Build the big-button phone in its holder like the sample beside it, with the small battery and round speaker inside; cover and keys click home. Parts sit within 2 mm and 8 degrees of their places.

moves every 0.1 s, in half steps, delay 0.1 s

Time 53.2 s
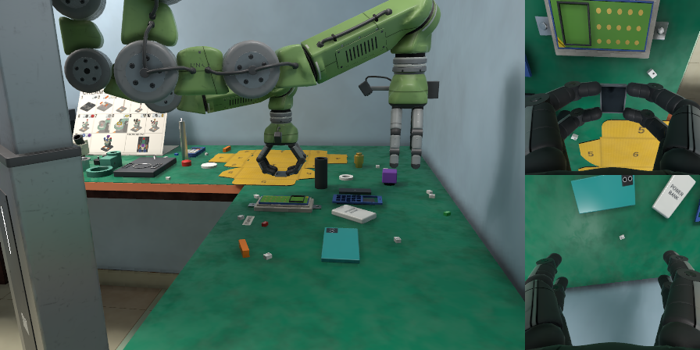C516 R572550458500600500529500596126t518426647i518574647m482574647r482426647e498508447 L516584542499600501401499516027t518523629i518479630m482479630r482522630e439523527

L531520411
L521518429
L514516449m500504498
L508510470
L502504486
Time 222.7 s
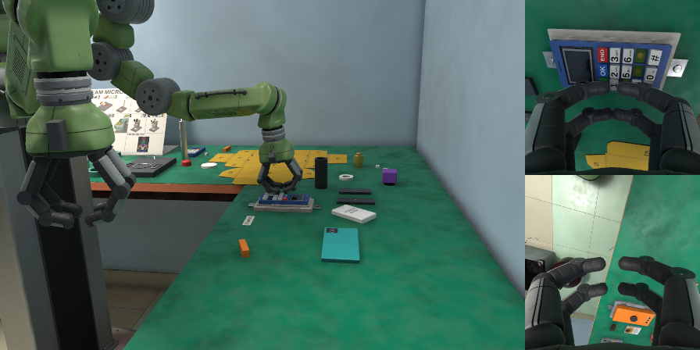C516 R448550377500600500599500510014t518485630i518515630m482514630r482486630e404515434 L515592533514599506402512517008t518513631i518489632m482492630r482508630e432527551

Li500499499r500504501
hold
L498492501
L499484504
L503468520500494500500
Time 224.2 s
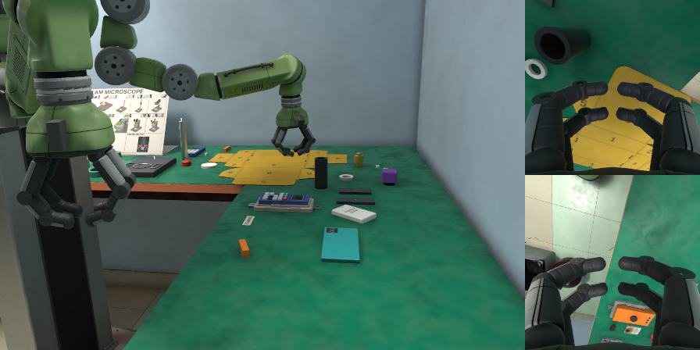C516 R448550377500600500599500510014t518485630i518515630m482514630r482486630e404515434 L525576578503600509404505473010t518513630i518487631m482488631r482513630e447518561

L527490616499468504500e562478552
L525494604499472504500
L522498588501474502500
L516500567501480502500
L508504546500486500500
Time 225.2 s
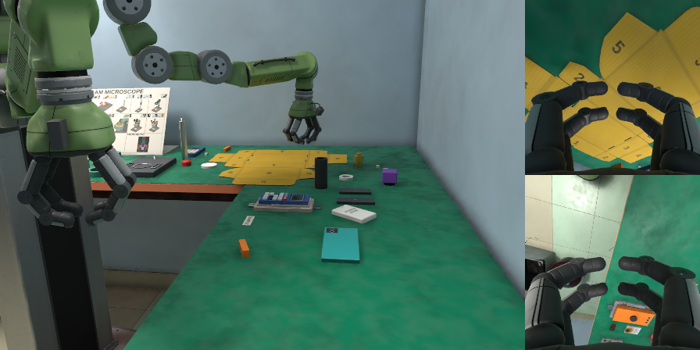C516 R448550377500600500599500510014t518485630i518515630m482514630r482486630e404515434 L533576613495600507418500442010t518513630i518487631m482488631r482513630e465510578

L497498499
L497498497
hold
hold
hold
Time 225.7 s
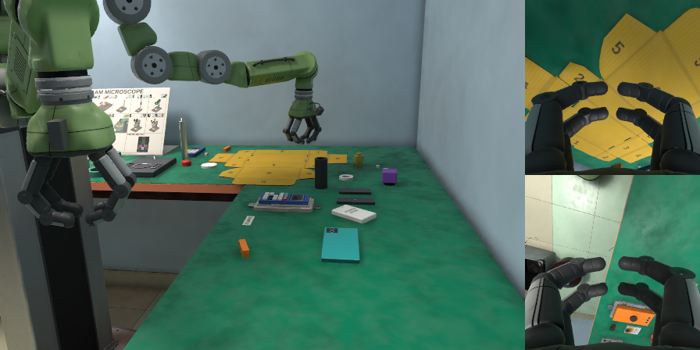C516 R448550377500600500599500510014t518485630i518515630m482514630r482486630e404515434 L533576612496600507418501443010t518513630i518487631m482488631r482513630e465510577

B502501500
B508502500
B517504500
B527507501
L506504498501500502500 B536509501
L506504500 B543511501
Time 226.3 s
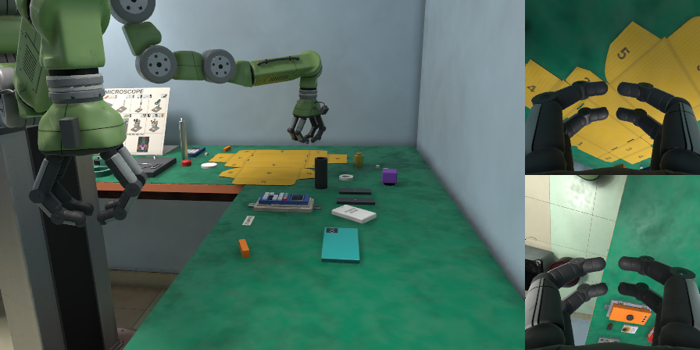C516 R454550377500600500599499510014t518485630i518515630m482514630r482486630e411515433 L539575612496600507418501443010t518513630i518487631m482488631r482513630e472510577

B549512501
B552514501
B555514501
B555514501
B554514501
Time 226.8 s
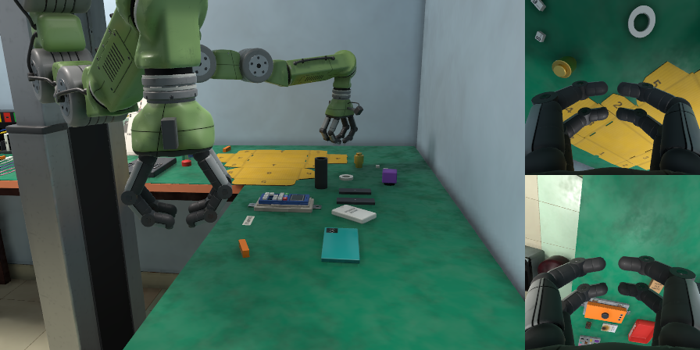C516 R482550374500600500599500511014t518485630i518515630m482514630r482486630e437515430 L566576610495600507418500442010t518513630i518487631m482488631r482513630e498510575

B552513501
B548512501
B542511501
B535510501
B528507501
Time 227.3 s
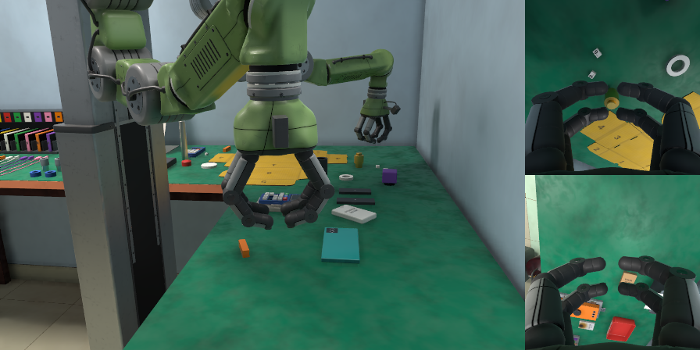C516 R510550372500600500599500511014t518485630i518515630m482514630r482486630e465515428 L593576608495600507419500442010t518513630i518487631m482488631r482513630e525510572

B519504500
B509502500
hold
hold
hold
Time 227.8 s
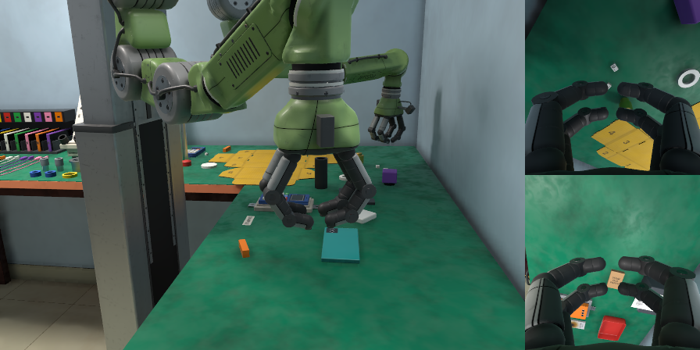C516 R519550371500600500599500511014t518485630i518515630m482514630r482486630e473515427 L602576607495600507419500442010t518513630i518487631m482488631r482513630e534510572

hold
hold
hold
hold
hold
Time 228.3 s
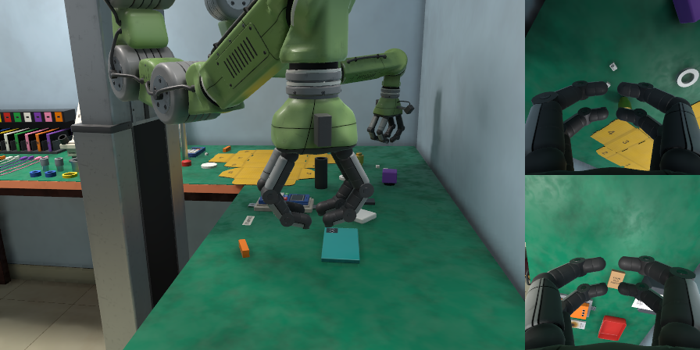C516 R519550371500600500599500511014t518485630i518515630m482514630r482486630e474515427 L602576607495600507419500442010t518513630i518487631m482488631r482513630e534510572

hold
hold
L503502501500520500500t500503500i500497500m500496500r500503500
L508506504500540500500
L511508507500560500500i500498500m500497500
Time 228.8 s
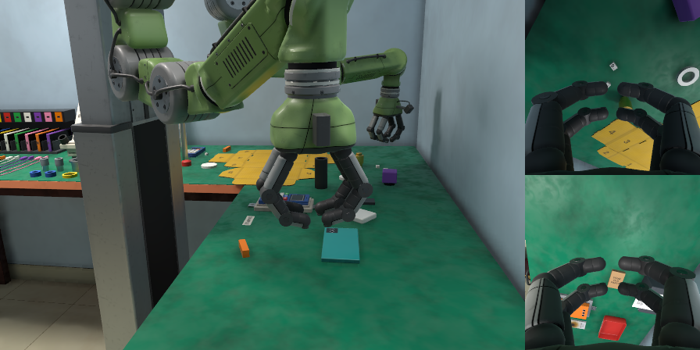C516 R518550371500600500599500511014t518485630i518515630m482514630r482486630e474515427 L602576607495600507416500446011t518513630i518486631m482487631r482513630e534510572

L510510509500572500500
L508510512500578500500
L506512511500580500500
L503512509499580498500
L503512509499580498500
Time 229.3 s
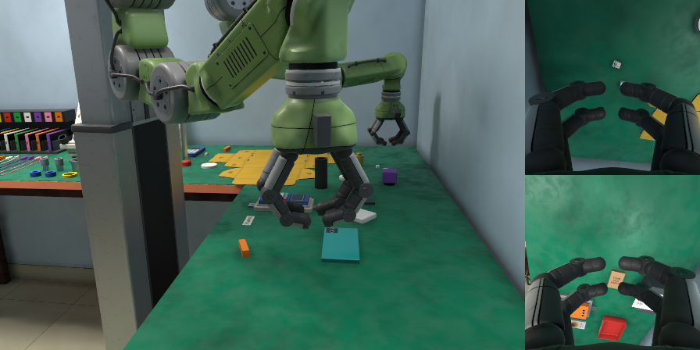C516 R518550371500600500599500511014t518485630i518515630m482514630r482486630e474515427 L605579610500600508400500507015t518516630i518484631m482484631r482516630e534513573

L500510511502580499500
L498510511502580499500
L493512511500578500500
L493512511500580500500
L491512512500580500500
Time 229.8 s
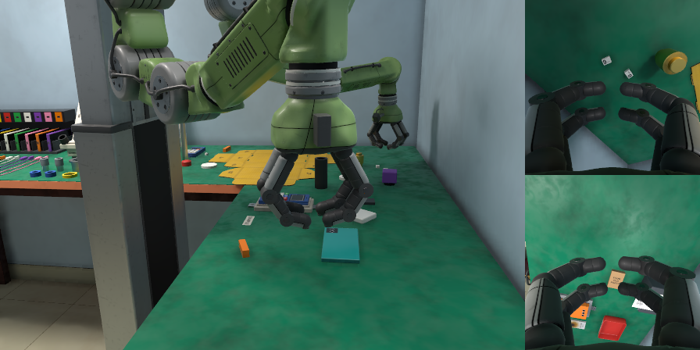C516 R519550371500600500599500511014t518485630i518515630m482514630r482486630e474515427 L605582613506600506430500571015t518516630i518484631m482484631r482516630e532518574

L489510512500578500500
L487508511500570500500
L488508508499560498500
L490506508501546497500
L491504505502534499500
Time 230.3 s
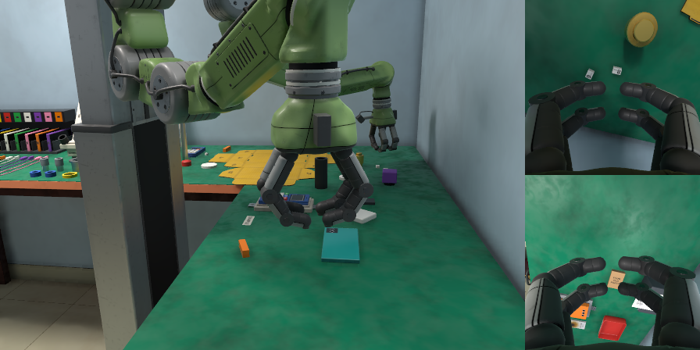C516 R519550371500600500599500511014t518485630i518515630m482514630r482486630e474515427 L603586615508600501489500599015t518516630i518484631m482484631r482516630e531520577

L494500502500518500500
L498498501500506500500
hold
L497498499
L497502499
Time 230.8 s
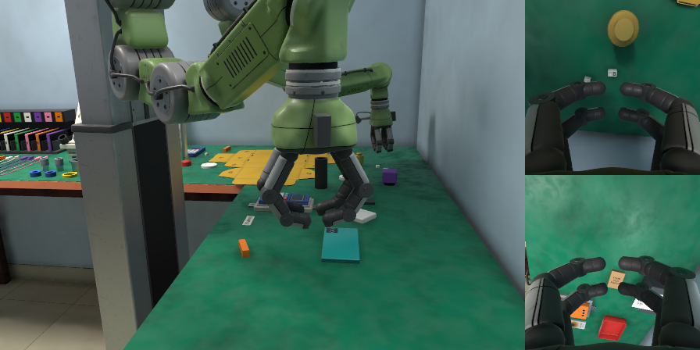C516 R519550371500600500599500511014t518485630i518515630m482514630r482486630e474515427 L602586616509600500505500600015t518516630i518484631m482484631r482516630e530521577

L499522498
L502542499
L502548499
L504538499
L499530498
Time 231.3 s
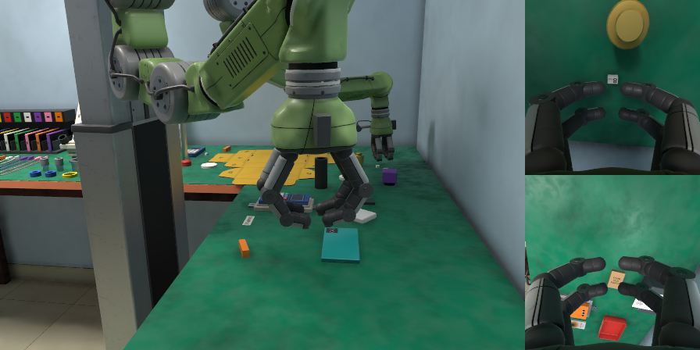C516 R519550371500600500599500511014t518485630i518515630m482514630r482486630e474515427 L603595616509600499505500600015t518516630i518484631m482484631r482516630e531522578

L497522499
hold
L498502501
hold
hold
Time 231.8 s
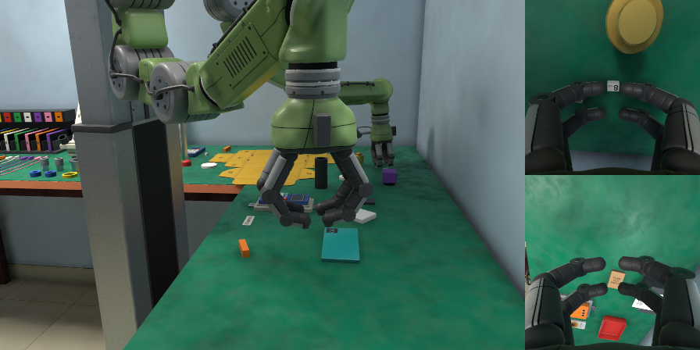C516 R518550371500600500599500511014t518485630i518515630m482514630r482486630e474515427 L603599616509600500505500600015t518516630i518484631m482484631r482516630e532523578

Lt500497500i500503500m500503500r500497500
Lt500494500i500505500m500505500r500495500
Li500505500m500505500
Lt500499500i500502500m500505500r500495500
Lt500502500i500500499m500505500r500495500
L497500499m500505500r500495500
